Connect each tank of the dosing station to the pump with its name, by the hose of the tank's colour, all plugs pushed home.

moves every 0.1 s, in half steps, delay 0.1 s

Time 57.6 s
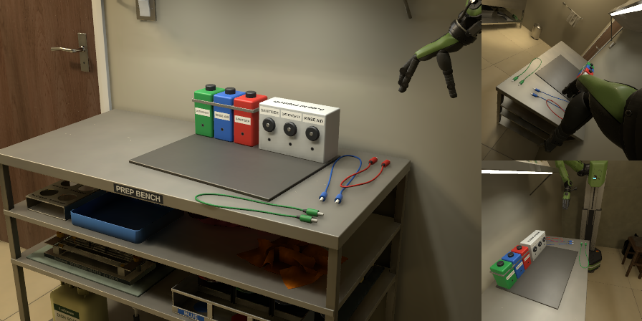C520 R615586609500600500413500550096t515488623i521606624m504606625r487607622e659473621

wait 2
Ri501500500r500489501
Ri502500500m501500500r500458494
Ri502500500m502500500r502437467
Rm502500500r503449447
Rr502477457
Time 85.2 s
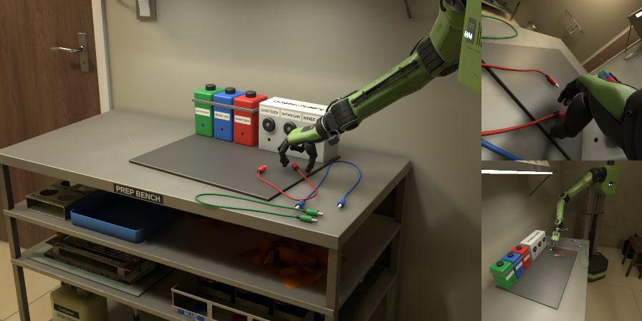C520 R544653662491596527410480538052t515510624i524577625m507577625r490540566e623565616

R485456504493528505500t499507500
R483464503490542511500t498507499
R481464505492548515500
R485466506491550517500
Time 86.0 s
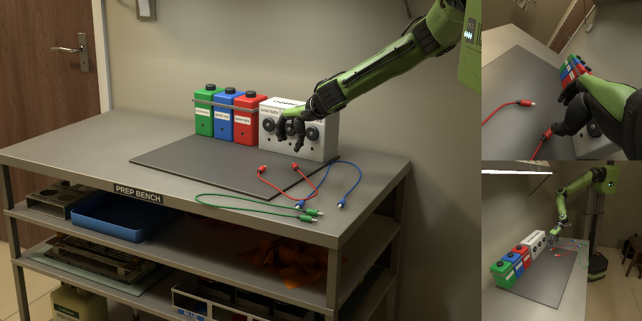C520 R539636664486597522447474581046t515516624i524577625m507577625r490540566e620556622

R496460497498548526500
R501458496500548526500
R501458494499546528500
R503458492501546529500
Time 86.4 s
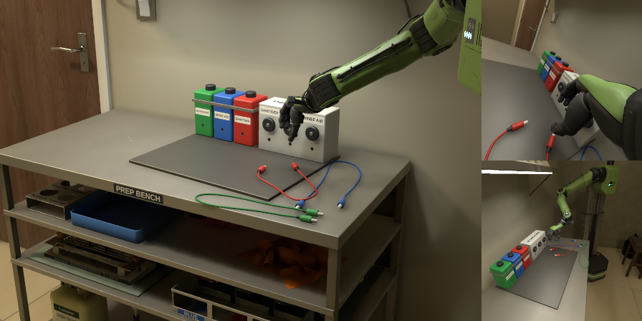C520 R538627664477594527484469594046t515516624i524577625m507577625r490540566e618555622

R505458493501546531500
R508458491503546531500
R510458489503544531500
R512456490505544531500
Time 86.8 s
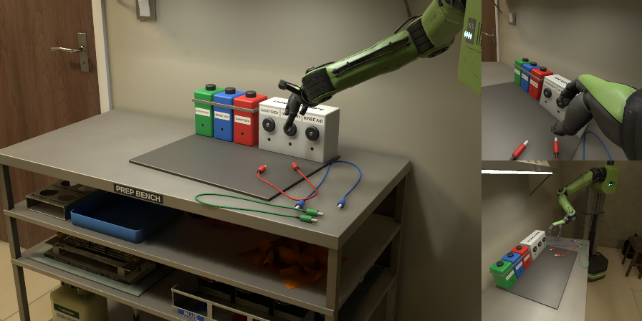C520 R538618663468587537523469592046t515516624i524577625m507577625r490540566e617557622

R512456488505544531500
R512456486507542534500
R515456484507542534500
R515458484507542532500
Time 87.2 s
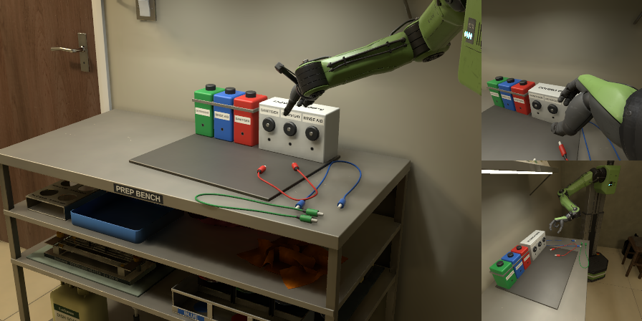C520 R540610661463578550554474580046t515516624i524577625m507577625r490540566e614559621

R515460484507538530500
R512466486508532526500
R510472489507526519500
R507480493504518513500
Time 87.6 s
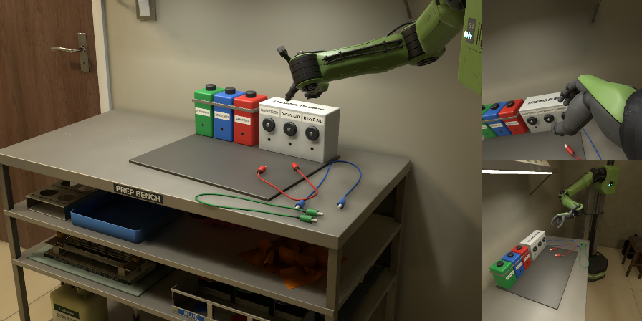C520 R544600658463565566581488558046t515516624i524577625m507577625r490540566e611561620

hold
hold
R502500500500500500500
hold
hold
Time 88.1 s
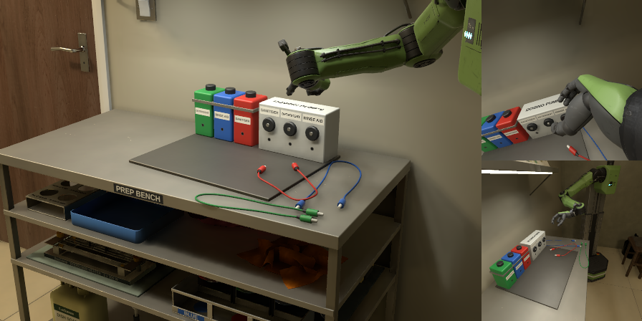C520 R545598657465562570586492551046t515516624i524577625m507577625r490540566e610562619

B500500503
B498500511
B497500524
R498498498 B495500537
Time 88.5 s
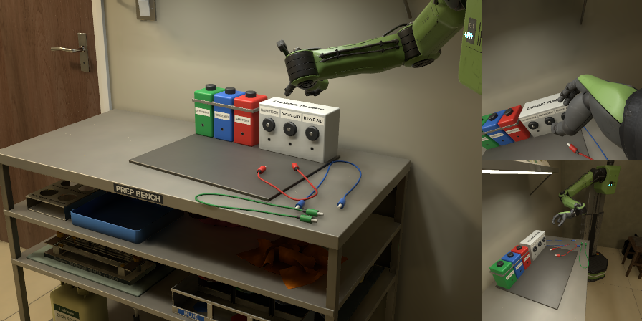C520 R542598656463562569585491552046t515516624i524577625m507577625r490540566e609562619

B494500548
B492500557
R498500498 B491499566
B490499572
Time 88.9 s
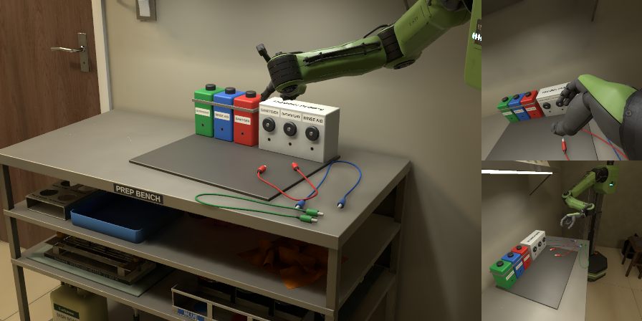C520 R526598644455562564578492563046t515516624i524577625m507577625r490540566e597562616

B489499577
B489499578
R500500498500498500500 B489499579
B489499577
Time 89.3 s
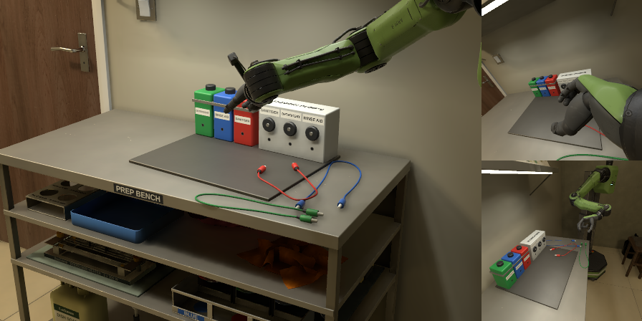C520 R500598614440562551559492580046t515516624i524577625m507577625r490540566e577562606

B490499573
B491499567
B492499560
R500500502 B493500551
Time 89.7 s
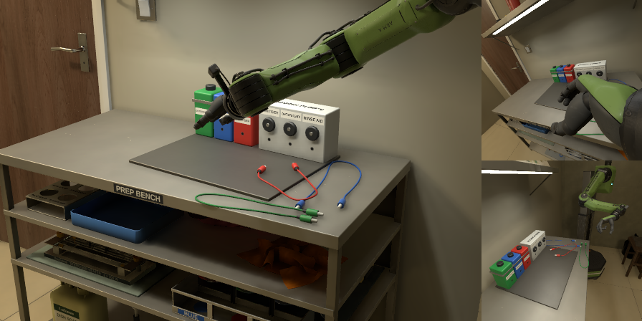C520 R485598588432562538543492590046t515516624i524577625m507577625r490540566e561562593

B495500540
B496500528
R502500500500502500500 B498500516
R502500502 B500500504
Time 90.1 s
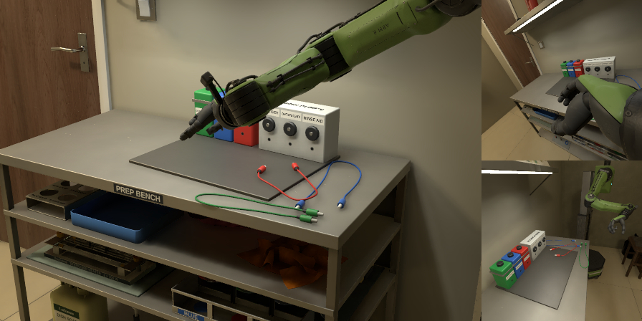C520 R478598569427562529531492595046t515516624i524577625m507577625r490540566e553562584

B504500496
B508500491
B514500487
B519500482
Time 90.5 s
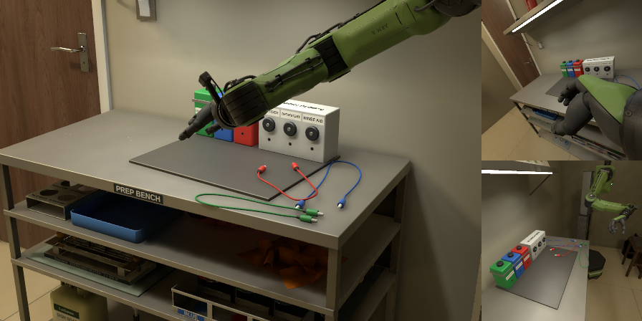C520 R478598570428562531533492594046t515516624i524577625m507577625r490540566e552562583

B524499477
B528499472
R500500502 B532499470
B536499466
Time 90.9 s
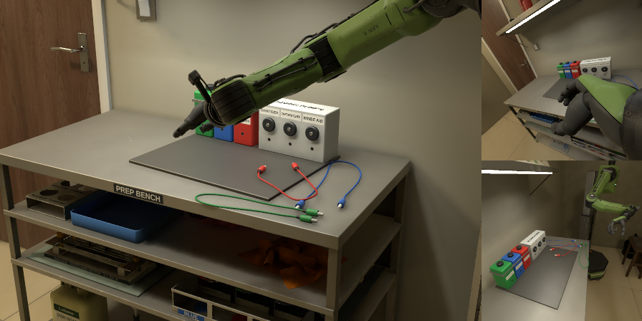C520 R474598574430562536539492592046t515516624i524577625m507577625r490540566e550562583

B541498461
B545498456
R500500500500500500500 B549498453
B553498450
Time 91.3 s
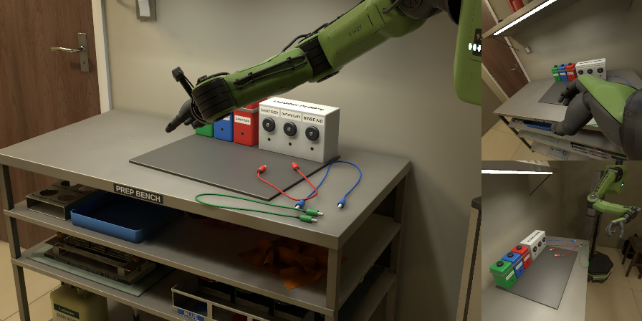C520 R470598583435562544550491586046t515516624i524577625m507577625r490540566e546562582

B556497446
B560497442
B563496440
B565496438
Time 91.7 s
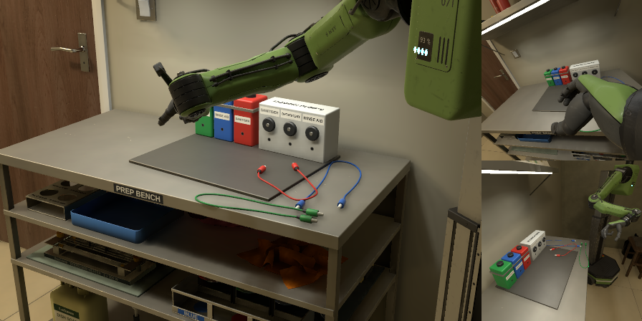C520 R465597595443562554563491577046t515516624i524577625m507577625r490540566e541561582

B567496435
R500502502 B570495434
B572495431
B574495430
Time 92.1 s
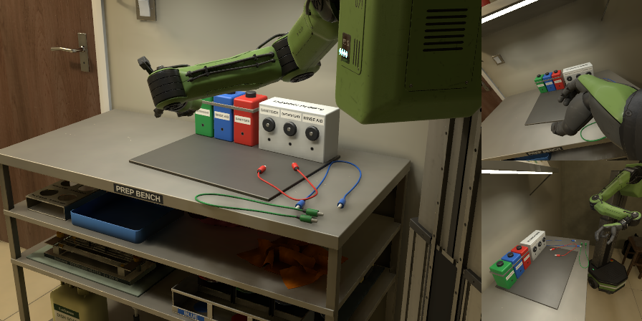C520 R463598611455562564577491563046t515516624i524577625m507577625r490540566e534561582

B575495429
B576494427
B577494426
B577494428
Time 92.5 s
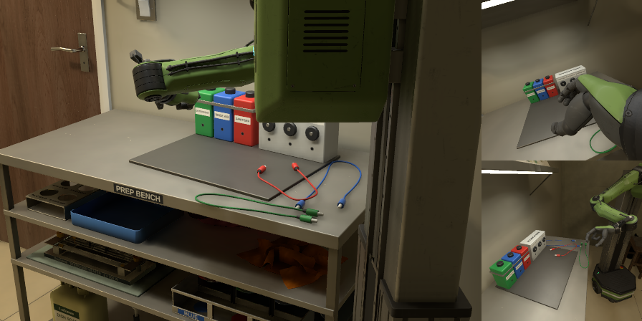C520 R463598628470562573589491544046t515516624i524577625m507577625r490540566e527562585

B576494428
B576494427
B576494428
B575494430
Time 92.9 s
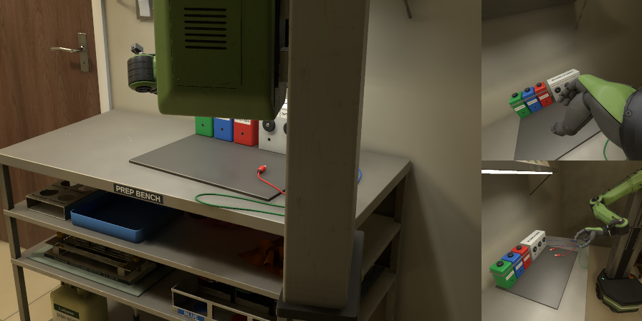C520 R467598643485562577596491526046t515516624i524577625m507577625r490540566e520562589

B574494430
B573495433
B571495435
B569495437
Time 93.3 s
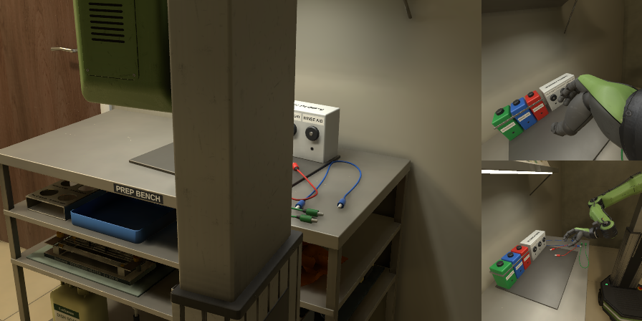C520 R475598660503562578600491503046t515516624i524577625m507577625r490540566e515562594

B566496439
B563496443
B560497445
B558497447
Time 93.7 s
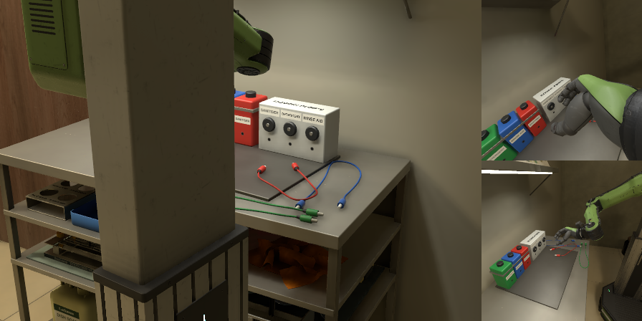C520 R485598672518562576598491483046t515516624i524577625m507577625r490540566e511562599

B555497451
R500498500 B551498454
B547498459
B543498462
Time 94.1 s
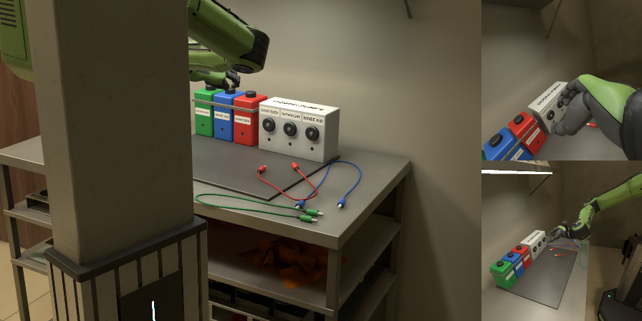C520 R493598680530562573595491469046t515516624i524577625m507577625r490540566e509562605

B539499465
B535499470
B530499474
B526499478
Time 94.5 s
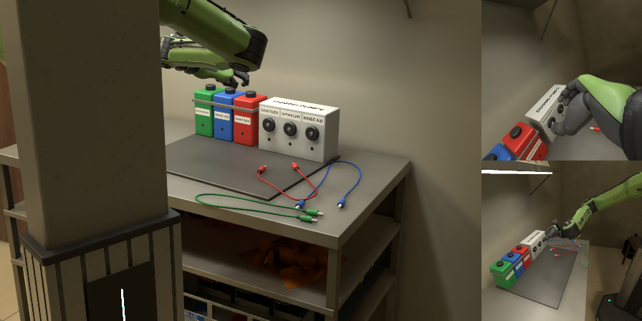C520 R501598685538562569591491458046t515516624i524577625m507577625r490540566e507562609

R500498498 B521500483
R498498498 B517500487
B512500490
B507500493
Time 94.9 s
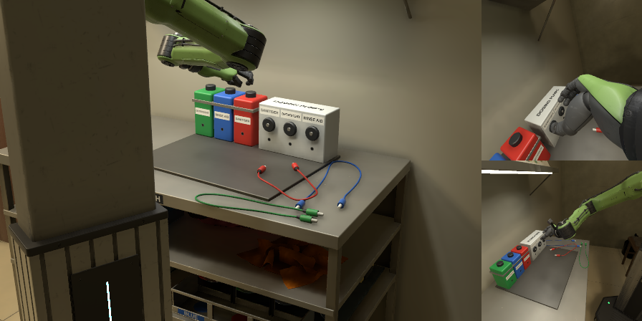C520 R504598688541562567588491454046t515516624i524577625m507577625r490540566e506562612

hold
hold
B500500500
R500504500
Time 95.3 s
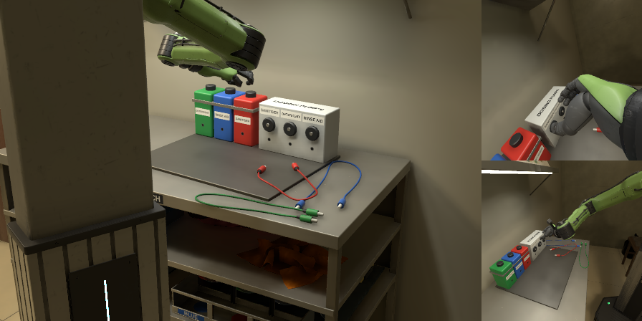C520 R504598688541562567588492454046t515516624i524577625m507577625r490540566e506562612

R498514502e500514500
R498526500e500528500
R500536500e500538500
R500544500e500542500
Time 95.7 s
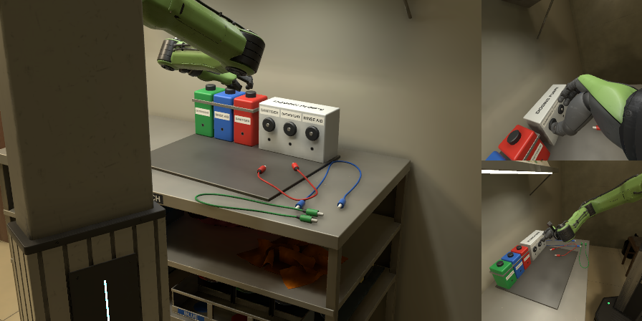C520 R504602688541562567588491454046t515516624i524577625m507577625r490540566e506565612

R500556500e498550498
R498554500e498550498
R498550502e498548500
R498548502e498546500
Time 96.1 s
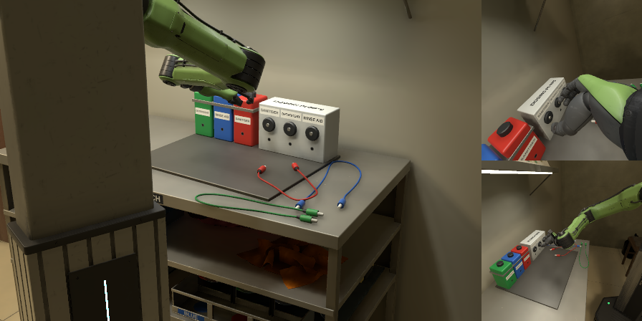C520 R504613688541562567588492454046t515516624i524577625m507577625r490540566e506574612

R498548500e500546500
R498544500e500546500
R498546500e500546500
R498548502e500546500
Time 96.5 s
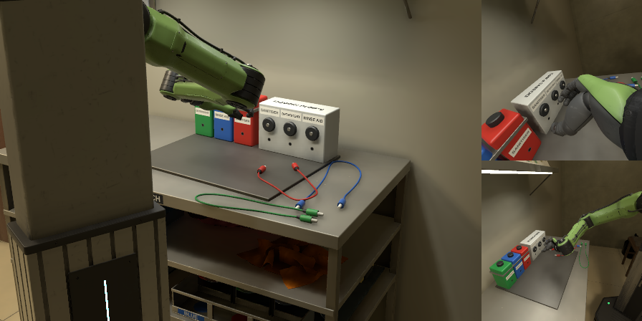C520 R504623688541562567588492454046t515516624i524577625m507577625r490540566e506584612

R498548500e500546500
R498546500e500546500
R498546500e500546500
R498546502e500546500
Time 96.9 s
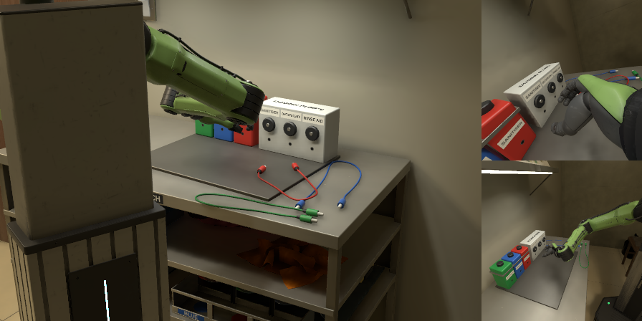C520 R504633688541562567588492454046t515516624i524577625m507577625r490540566e506594612

R498542502e500544502
R500534502e499540504
R500522500e500526502
hold
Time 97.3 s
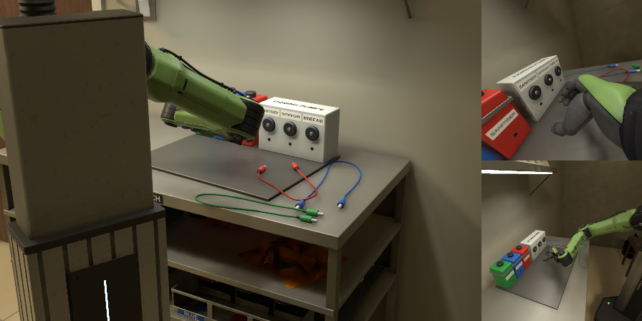C520 R504641688541562567588491453046t515516624i524577625m507577625r490540566e506604612

hold
hold
hold
hold
R504506513501506504500
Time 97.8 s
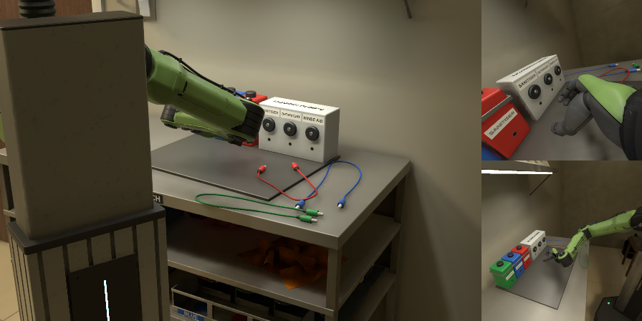C520 R504641688541562567588491454046t515516624i524577625m507577625r490540566e506605612

R510512528500514510500
R513518543500520514500
R516522553499522518500
R520524562499518520500
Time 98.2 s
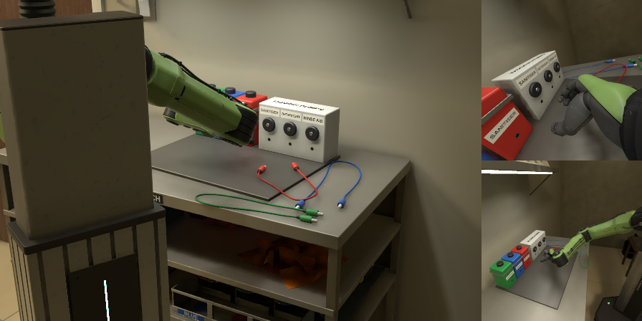C520 R505643692543564564585496448046t515516624i524577625m507577625r490540566e501609616

R526524565499510518500
R528516555500504512500
R528508541501500506500
R524502528504498503500
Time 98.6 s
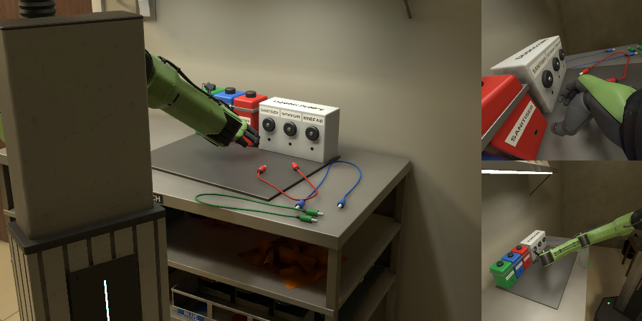C520 R511648706540571558578507438046t515516624i524577625m507577625r490540566e491611624

R519500523504498503500
R521500530503500505500
R531502544507498507500i502501501
R541504557509496508500i504502502
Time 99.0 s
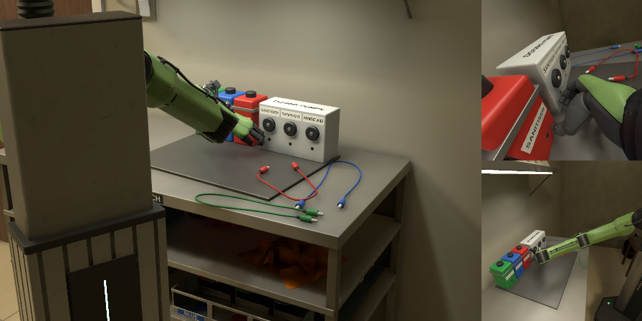C520 R514648710538571559578510438045t514516624i520576624m507577625r490540566e489610627

R545506558509496510500
R540506553510498512500
R535504548510498512500i504502501
R528502537509496510500
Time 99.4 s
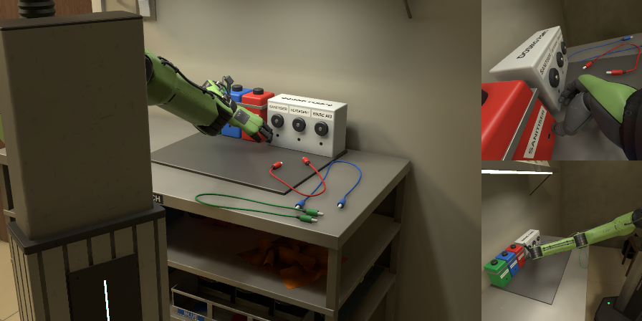C520 R522649720533570563577519439045t514516624i522577625m507577625r490540566e485606633

R520504528505496505500t502500500
R518504525506496503500t504499501i504501501
Rt505499501i505501501
R515506521t507499501
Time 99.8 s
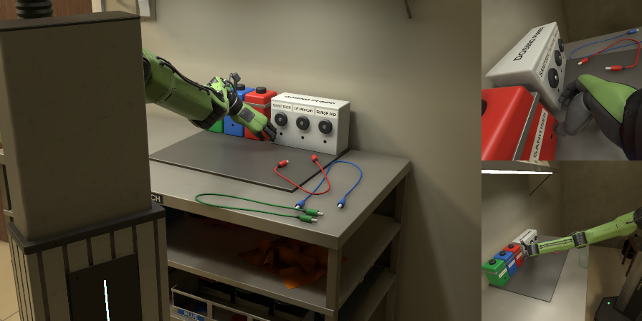C520 R524648723530569565575524439045t511517624i522577625m507577625r490540566e483604636

Rt508498501
Ri505500501
Rt509497500
Ri505500500
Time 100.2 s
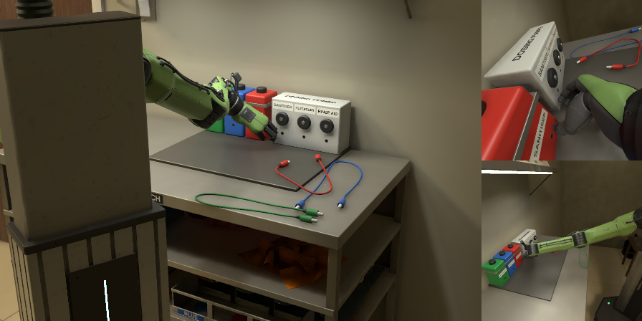C520 R524648724530569566576525440044t512518624i523578626m507577625r490540566e483604636

Rt509496501i504500500
Rt509497501
Rt508499501i502498500m500499500
R508498499503502496500t504504501i500494500m500491501
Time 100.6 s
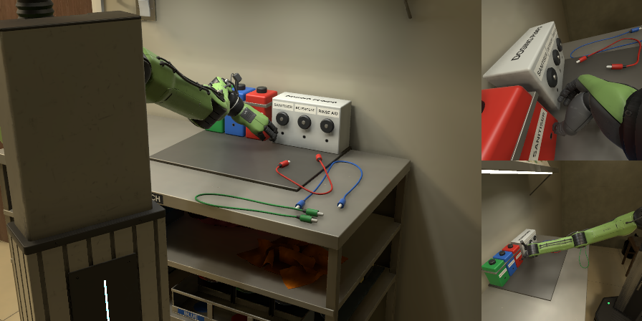C520 R524648724530569566576525440045t513518624i524578626m507577625r490540566e483604636

R502490478504510490500t503504501m500494501
R478478462496508485500t503505500i499494500m500495500
R447466453488496484500t501506500i499494500m500497500
R428464460482484487500t500509498i499495499m500495498
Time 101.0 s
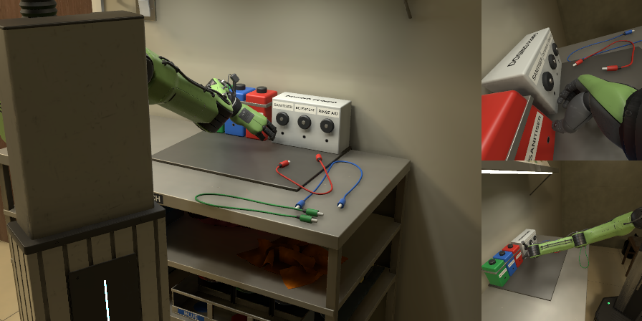C520 R523647721536567564575521437035t515521625i524572626m507571626r490540566e486606633

R425472474477476490500t500501500i500498500m500499500
R428482482477470492500t500501500i500499500m500499500
R429488478477470494500
R427492474476470496500
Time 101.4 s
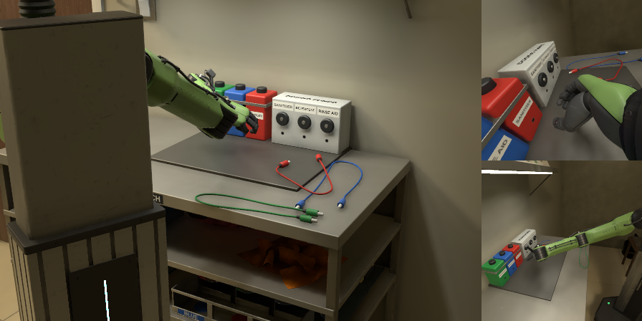C520 R510641715533572560583508445026t515526624i524568625m507568625r490540566e490608628

R430498472476470496500
R434510469476470496500
R439520466476470498500
R447526467478474498500
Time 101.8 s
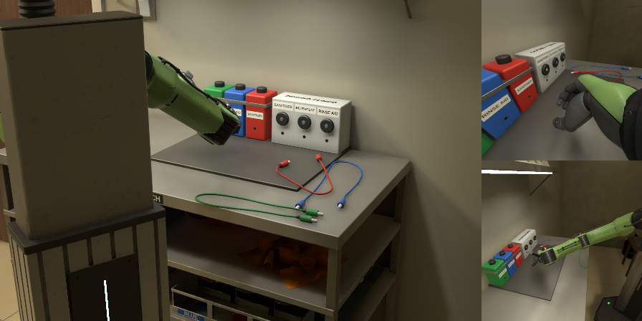C520 R493641708522582552594496467026t515526624i524567626m507567625r490540566e490612625

R456526471482480501500
R473518481490488500500
R487508492496496501500
R498502500
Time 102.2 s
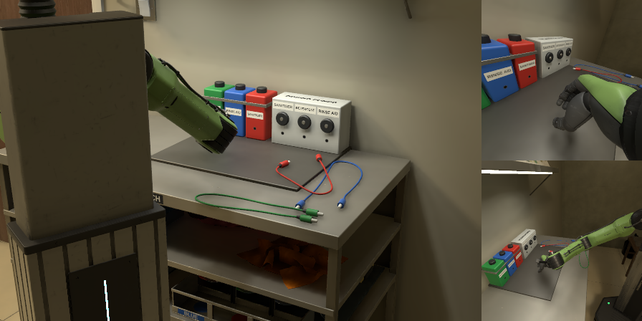C520 R484646701515588544598492483026t515526624i524567626m507567625r490540566e489616622

hold
hold
hold
R500498500
R500488500e500488500
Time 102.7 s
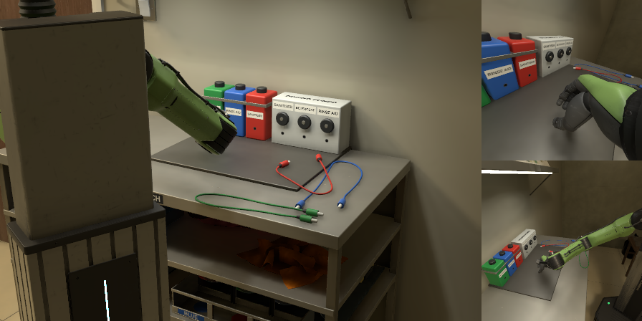C520 R484646701515589544598492483026t515526624i524567626m507567625r490540566e489616622

R500470500e500470500
R500454500e502456500
R500446498e502452502
R500442498e502450502
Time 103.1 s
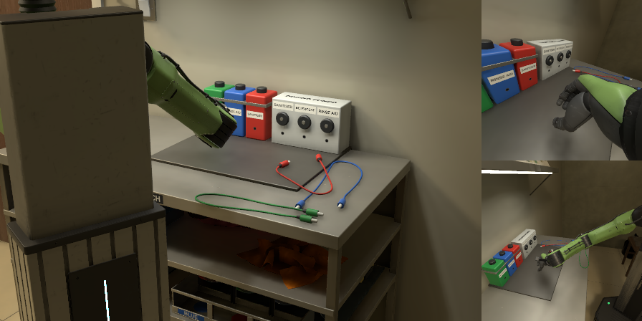C520 R484641701515589544598492483026t515526624i524567626m507567625r490540566e489610622

R500446500e502452502
R500454500e500454500
R500468500e501460496
R500486498
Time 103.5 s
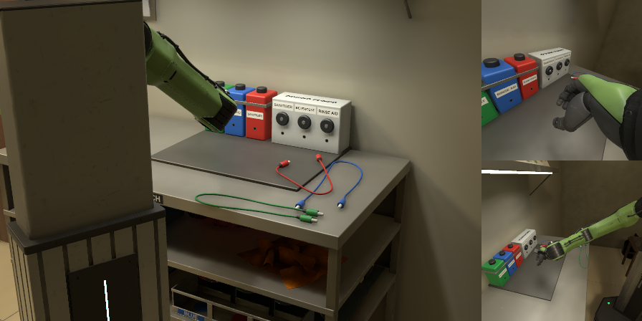C520 R484629701515588544598492483026t515526624i524567626m507567625r490540566e489600622

hold
hold
hold
hold
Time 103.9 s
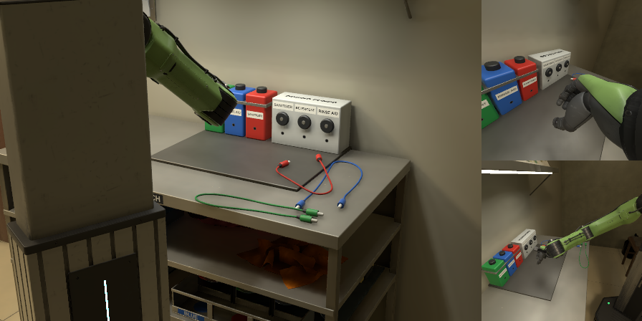C520 R484628701515589544598492483026t515526624i524567626m507567625r490540566e489597622

hold
B500500492
B500500477
B500500458
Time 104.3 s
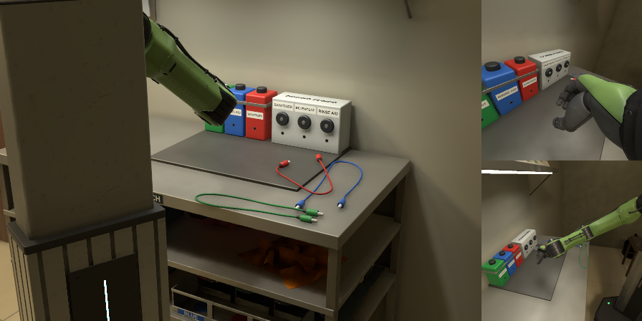C520 R484628701515589544598492482026t515526624i524567626m507567625r490540566e489597621

R504500499500500500500 B500500444
B500500435
B500500432
B500500434
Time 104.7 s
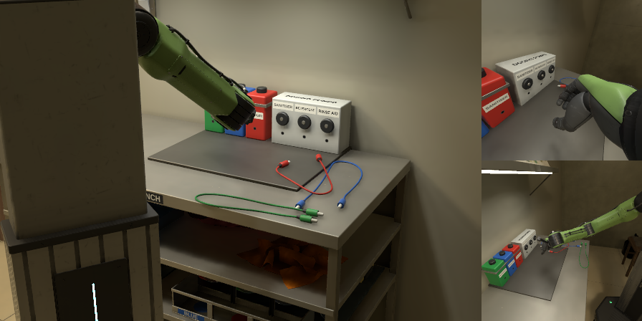C520 R509628689522589541594492468026t515526624i524567626m507567625r490540566e501597610

B500500442
B500500454
B500500470
B500500487
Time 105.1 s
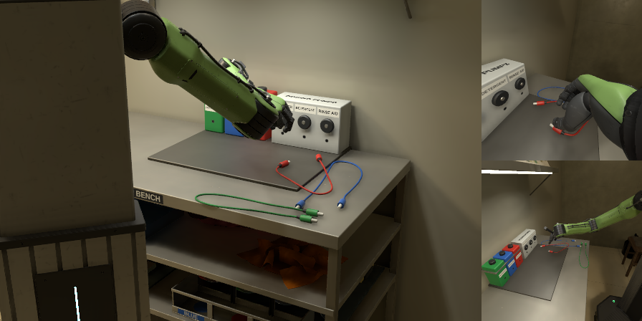C520 R534628671528589537587492452026t515526624i524567626m507567625r490540566e513597594

R496498501
hold
hold
hold
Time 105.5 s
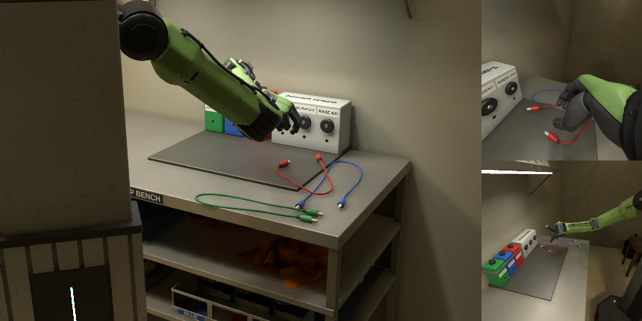C520 R537628669529589536586492450026t515526624i524567626m507567625r490540566e514597592

hold
R490524496499498504500
R479550491497496508500
R469566479494500509500
